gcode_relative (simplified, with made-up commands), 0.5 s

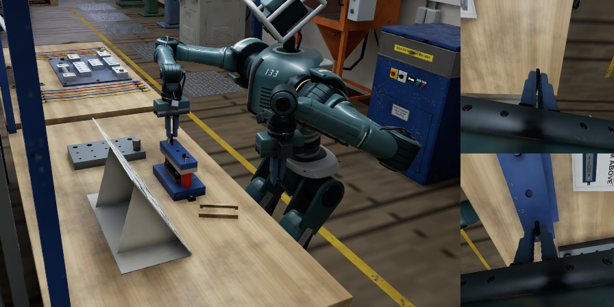R 386 -117 166, 0 -2 -100, 100 3 0, 12. L 287 400 239, -1 -1 -100, -99 16 0, 5. Base. Camera 859 1292 809, -40 -81 -43, -90 43 4

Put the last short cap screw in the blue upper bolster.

T1 G91 G1 X0.3 Y0.4 Z-11.5 A0.4 B-0.1 C0.5 S0.0
T2 G91 G1 X0.0 Y0.0 Z0.0 A0.0 B0.0 C0.0 S0.0
